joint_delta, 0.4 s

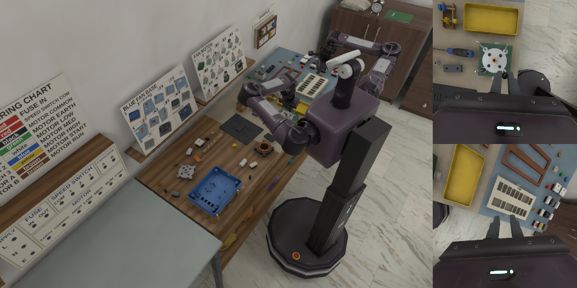R joints 130 74 -129 98 -75 -5 66, 514 -473 237, 30 -16 -94, 66 -68 32, 22. L joints 102 3 -107 95 -52 3 110, 425 -152 168, 9 -34 -93, -96 -27 0, 12. Torso joints 760. Base. Camera -448 941 1440, 55 -35 -76, -59 -80 -6

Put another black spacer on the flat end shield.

R500501500500500500500500 L491498494495506493495488 B500500500
